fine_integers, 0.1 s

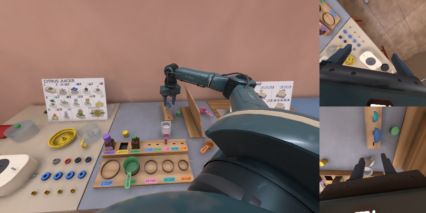R 478 -449 166, 0 1 -100, -37 -93 -1, 45. L 420 332 402, -1 0 -100, 0 100 0, 110. Base. Head -40 38. Camera 96 -55 564, 61 -50 -61, -64 -77 0
47846,-44874,16599,-30799,5840,65,4470,41977,33215,40151,-12,-31308,40,11000,0,0,0,-6902,6594

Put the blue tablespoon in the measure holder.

50447,-47581,16687,-30274,8443,-21,4470,41981,33227,40131,-11,-31302,44,11000,-14,2,-1,-6888,6594
